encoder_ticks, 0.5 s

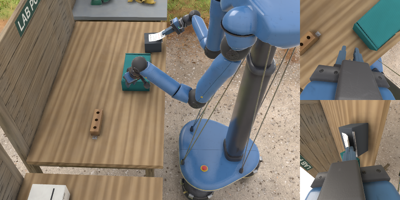R joints 74 -7 108 55 -86 16, 355 -500 108, 84 6 -54, -54 -4 -84, 0. L joints -18 13 108 13 -99 -30, 533 12 158, 28 -33 -90, -79 -61 -2, 26. Torso joints 667. Base. Camera 355 1189 1346, 4 -67 -75, -100 -4 -2
2884,1965,3277,2678,1074,2225,0,1840,2201,3275,2201,926,1711,26,667,0,0,2048

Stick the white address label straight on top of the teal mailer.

2754,1941,3501,2544,1072,2499,0,1840,2201,3275,2201,925,1712,26,667,0,0,2048
